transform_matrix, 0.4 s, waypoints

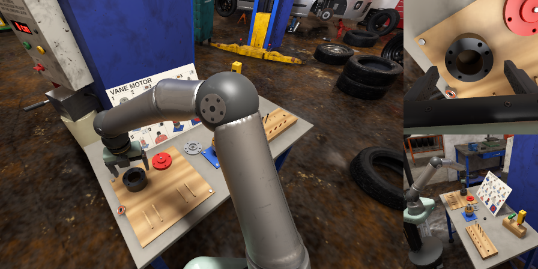R 380 421 84, 0 -1 -100, 31 -95 1, 97. Base. Head 2 45. Camera 14 153 645, 70 3 -71, 4 -100 0
matrix: 0.951 0.308 0.000 0.380 0.308 -0.951 -0.008 0.421 -0.002 0.008 -1.000 0.084; gripper: 0.097
base: 0.000 0.000 0.000
head: 0.038 0.788

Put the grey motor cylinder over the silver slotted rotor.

matrix: 0.950 0.312 -0.001 0.378 0.312 -0.950 -0.002 0.422 -0.001 0.001 -1.000 0.031
head: 0.035 0.789
